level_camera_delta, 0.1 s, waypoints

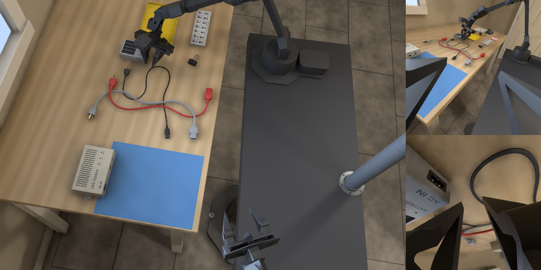R -123 1217 844, -23 89 -40, 87 0 -50, 25. L 160 1013 231, -30 20 93, 95 6 29, 66. Camera 1257, 6 91 41, 100 -6 0

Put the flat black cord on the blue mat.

R500502498500500500495 L500499500500500500500
